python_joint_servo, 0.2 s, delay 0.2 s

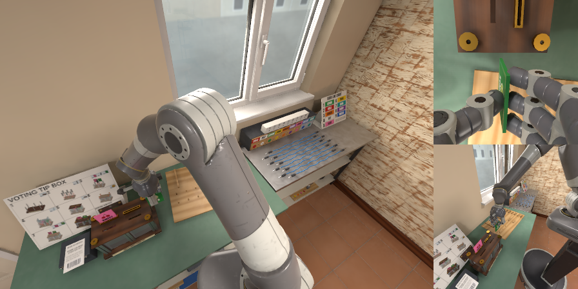R joints -37 30 10 109 -25 41 28, 459 371 247, 12 3 -99, 95 29 12, 0, tips 0 -12 175, 30 9 177, 0 9 178, -30 9 177. Torso joints 871. Base. Camera 21 144 964, 71 -11 -70, -16 -99 0
arm.servo_j([-0.642, 0.525, 0.166, 1.908, -0.434, 0.718, 0.490])
arm.gripper.move(0.000)
arm.move_thumb(0.000, -0.012, 0.175)
arm.move_index(0.030, 0.009, 0.177)
arm.move_middle(0.000, 0.009, 0.178)
arm.move_ring(-0.030, 0.009, 0.177)
torso.move(0.871)
base.move(0.000, 0.000, 0.000)

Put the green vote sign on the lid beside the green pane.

arm.servo_j([-0.765, 0.613, 0.178, 1.693, -0.472, 0.865, 0.520])
arm.move_thumb(0.000, 0.008, 0.164)
arm.move_index(0.030, -0.002, 0.172)
arm.move_middle(0.000, -0.002, 0.173)
arm.move_ring(-0.030, -0.003, 0.172)
